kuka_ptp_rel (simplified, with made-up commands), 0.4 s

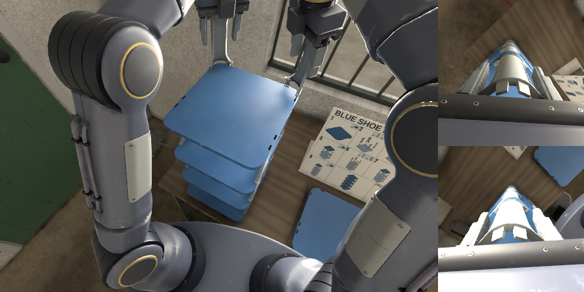R joints -49 34 -29 54 -12 103 82, 481 -75 548, 7 -14 -99, -88 -48 1, 67. L joints -37 36 -26 48 -11 98 40, 545 128 539, 13 8 -99, 46 -89 -1, 67. Torso joints 574. Base. Camera 42 16 834, 53 12 -84, 22 -98 0

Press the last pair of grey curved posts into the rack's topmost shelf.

R: PTP_REL {A1 -0.06, A2 -0.17, A3 0.04, A4 1.99, A5 -0.01, A6 -1.78, A7 0.43}
R: GRIP(56.8)
L: GRIP(57.1)
